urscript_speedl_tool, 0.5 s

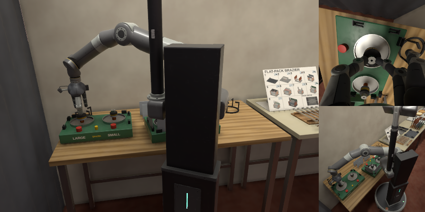R -483 515 1299, 0 100 0, -27 0 96, 18, tips 0 -22 175, 30 100 175, 0 20 177, -30 99 175. Base. Camera 656, -1 36 93, 100 3 0

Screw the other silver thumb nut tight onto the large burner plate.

speedl(in_tool([-0.001, 0.000, 0.001, 0.00, 0.01, 2.02]), a=5)
rq_move(249)
set_thumb([0.000, 0.000, 0.000])
set_index([0.000, 0.000, 0.000])
set_middle([0.000, 0.000, 0.000])
set_ring([0.000, 0.000, 0.000])
set_base([0.000, 0.000, 0.000])
